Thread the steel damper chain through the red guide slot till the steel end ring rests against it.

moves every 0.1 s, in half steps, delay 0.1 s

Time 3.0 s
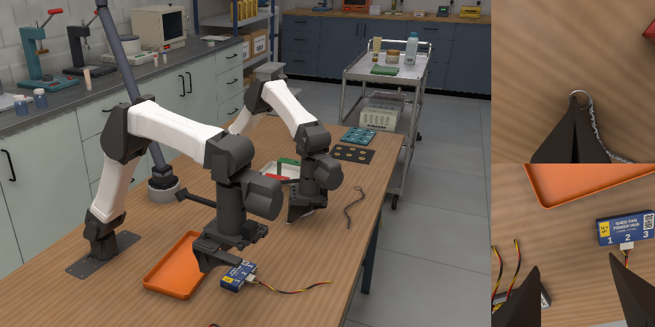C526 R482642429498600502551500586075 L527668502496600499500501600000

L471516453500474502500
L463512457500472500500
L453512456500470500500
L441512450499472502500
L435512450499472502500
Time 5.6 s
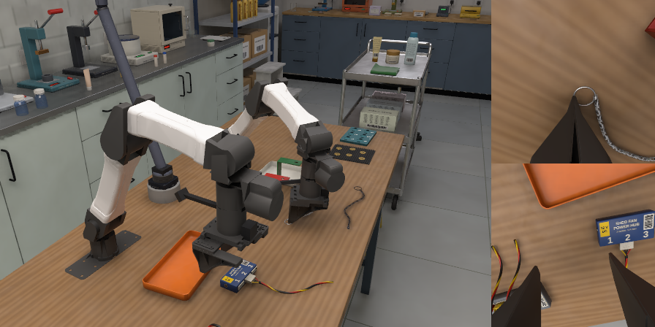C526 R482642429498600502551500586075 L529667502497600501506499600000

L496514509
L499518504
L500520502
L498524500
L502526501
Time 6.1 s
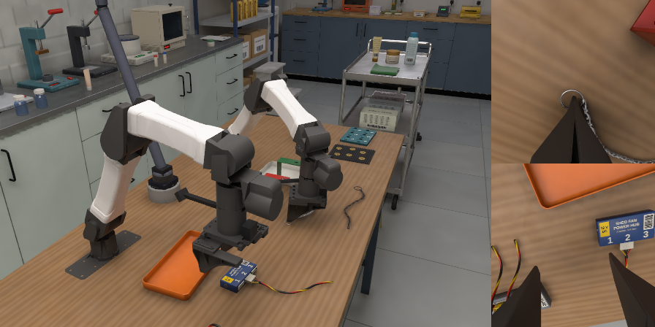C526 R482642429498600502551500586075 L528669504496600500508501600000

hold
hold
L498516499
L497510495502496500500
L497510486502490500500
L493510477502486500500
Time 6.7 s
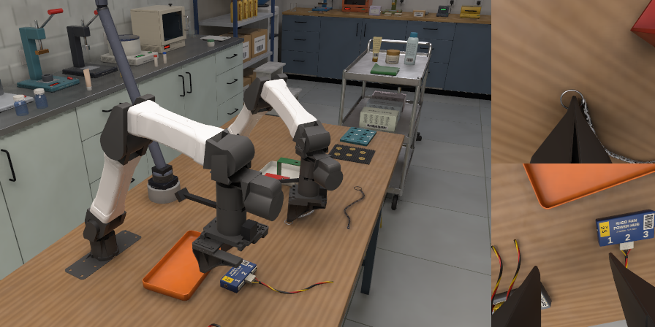C526 R482642429498600502551500586075 L528669504496600500507501600000

L488510466500480498500
L481510455497474497500
L471510445496470499500
L463510439496466499500
L462510441496464499500
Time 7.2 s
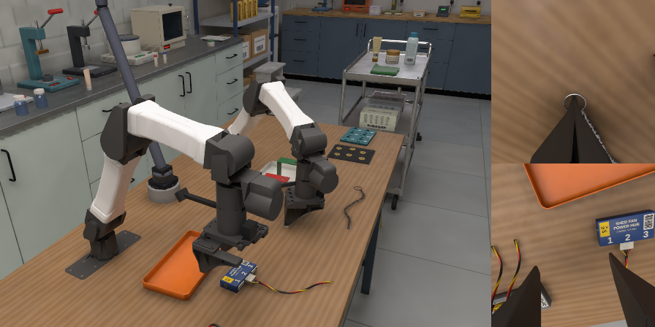C526 R482642429498600502551500586075 L524668499498600501489499599000

L462510445498462500500
L461510449500464500500
L462508453500464500500
L464510459500470500500
L468508467500478500500
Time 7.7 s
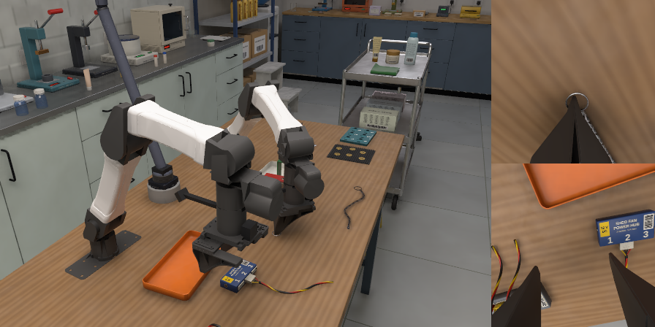C526 R482642429498600502551500586075 L517668488499600499463501593000

L477498479500486500500
L488484493
L504476501
L511472504
L511478502
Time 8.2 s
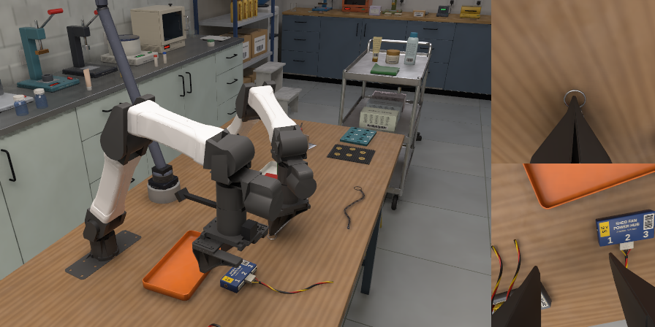C526 R482642429498600502551500586075 L515665486499600499455501589000

hold
hold
hold
L500502502500500502535
L499508504
L499518504500500500500
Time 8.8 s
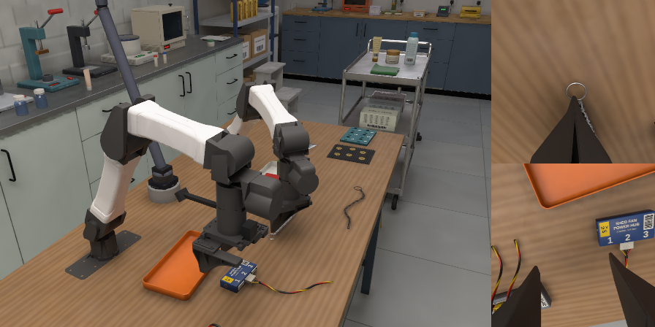C526 R482642429498600502551500586075 L516664486499600499456501590006

L499526506
L501524506
L502516501
L504514499
L504518499
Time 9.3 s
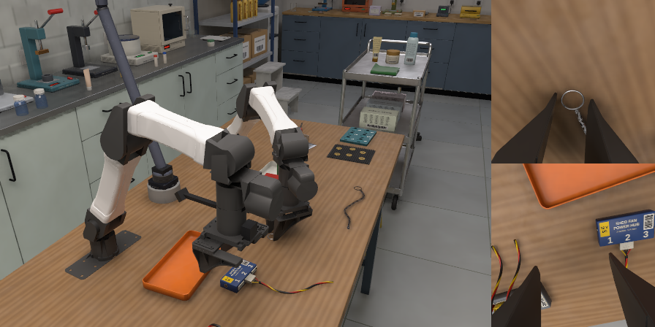C526 R482642429498600502551500586075 L515668487499600500456500590035

L500520498
hold
hold
L504520499500498500483
L504520499
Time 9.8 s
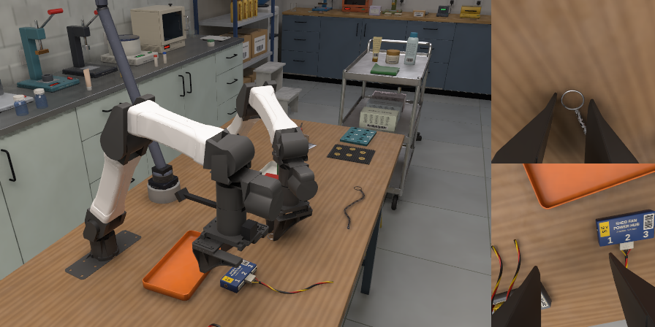C526 R482642429498600502551500586075 L515668487499600499456501590035

hold
L499518504502500500500
hold
L503520503502500501491
hold
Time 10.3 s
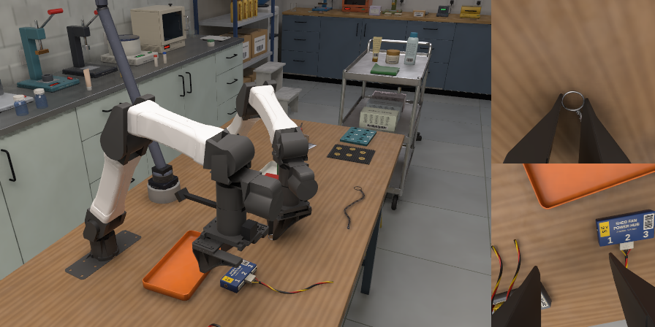C526 R482642429498600502551500586075 L516668486499600497456502590023

hold
L507494496491502496500
L519468492477504491500
L529436493468512487500
L537404502463518482500
L541386515465526482500
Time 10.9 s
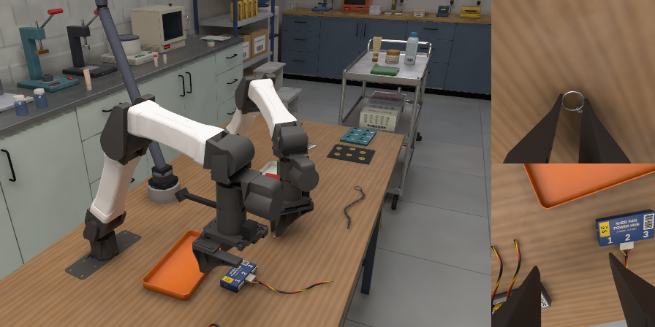C526 R482642429498600502551500586075 L519663486503599486460514591023

L540382532473528480500
L542388548483528481500
L541396560490526482500
L540402575492522483500
R500500502 L540402581492520481500
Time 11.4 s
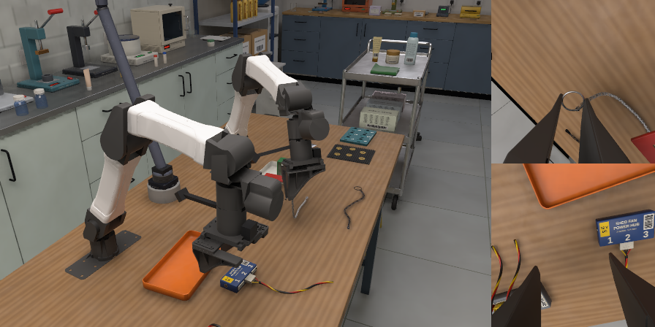C526 R482642429498600502551500586075 L528640494512594470481532593023

R510496518499496494500 L540402585489518478500
R519490539497494486500 L537408588488518474500
R532484565495490479500 L533416589487518472500
R540480581493486471500 L526422586487518470500
R544478590492484467500 L522426577488518468500
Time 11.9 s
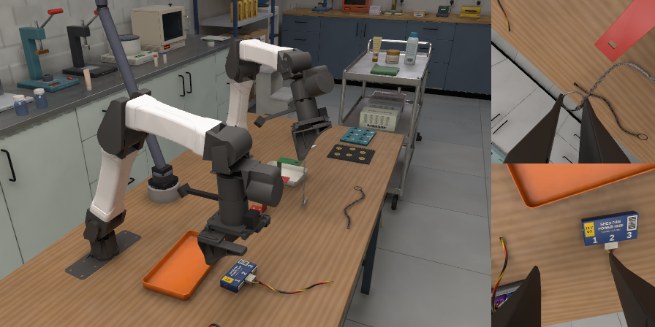C526 R486641436506600500547497588075 L536621512524588460500541591023

R541478595494482464500 L519426565488520466500
R539480598494482464500 L515422554489522463500
R537480596491482463500 L510418543489524463500
R536482594491482463500 L499410529491526463500
R536482592491480463500 L493400516491526461500
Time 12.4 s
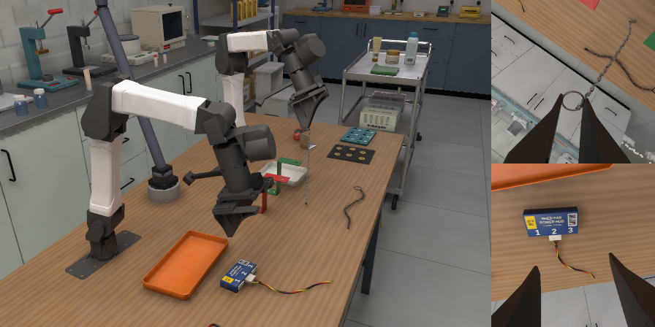C526 R495637456532595497533492594075 L540605525538577449525545586023

R536482590493480463500 L486388503489528462500
R535482588493482463500 L478384493487528462500
R532480585493482463500 L467378481478524466500
R532480583491482463500 L457376475468520470500
R532478583493482463500 L454374470460516477500
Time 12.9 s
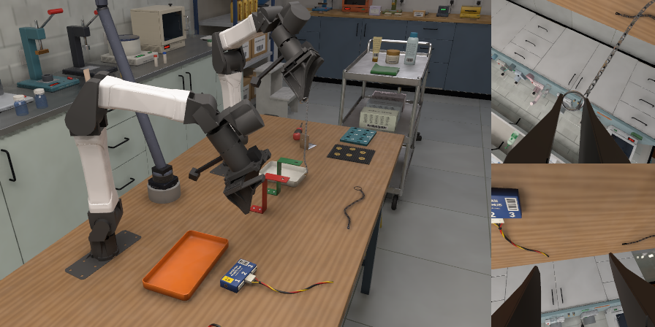C526 R502633475557582498517490598075 L536582523545560434552543574023

R532478585493482463500 L455380465459514481500
R531478587493482463500 L457406465470518478500
R529480590493482463500 L459438466488524474500
R529478590493482463500 L463458472495524470500
R527476590493482463500 L470462476497522468500
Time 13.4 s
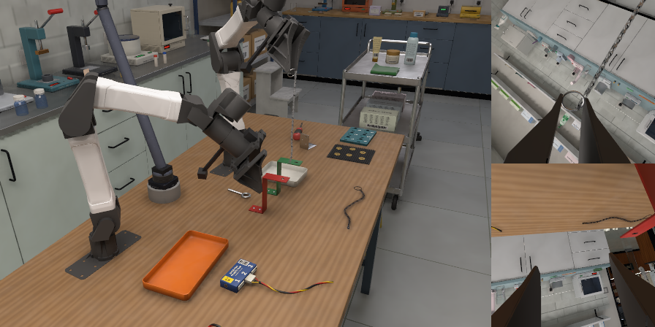C526 R509629493577564503501493600075 L527564516542539418568546557023

R524474587494482464500 L479470480500520467500
R519476580494484466500 L484480485504518466500
R516482566494488475500 L489494490510516465500
R512490551495492481500 L494502493511514467500
R507498531 L499504496509510475500
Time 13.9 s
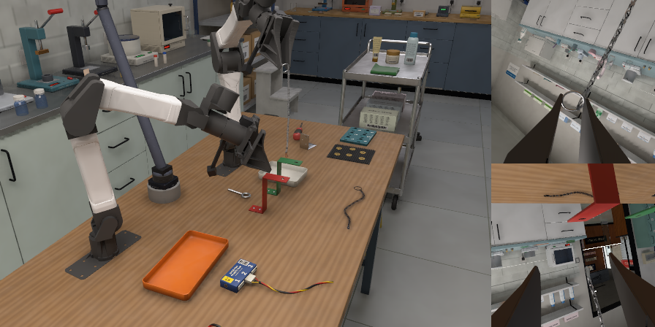C526 R514623510589544511489498599075 L523561513539533414584525548023

hold
R499506506498498499500 L500498500
hold
hold
hold
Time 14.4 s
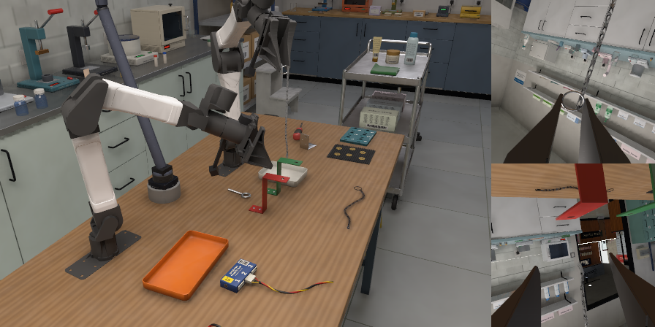C526 R514623513590541512487499599075 L523562513538533414587518546023

hold
hold
hold
hold
hold
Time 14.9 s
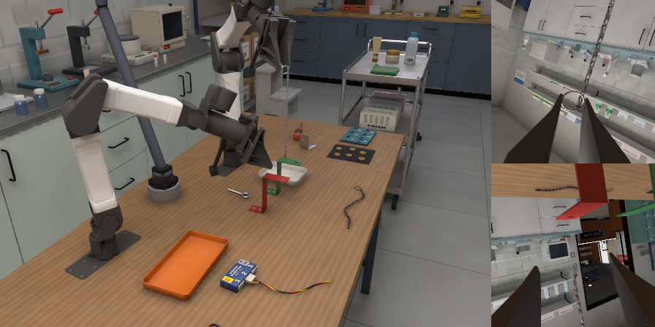C526 R514623513590541512487499599075 L523562513538533414587518545023

hold
hold
hold
hold
hold
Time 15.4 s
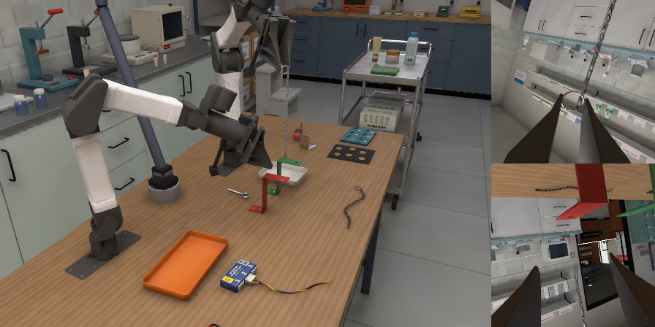C526 R514623513590541512487499599075 L523562513538533414587518545023

hold
hold
hold
R513504501500502500460
R529502499500504500460
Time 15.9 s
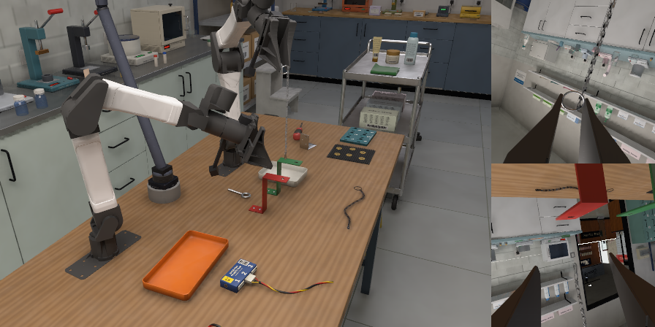C526 R515623513590541512488499599075 L523562513538533414587518545023

R548500503500508500460
R562494502500512498479
R560494500500512498500
R545498500500510500500
R526500498
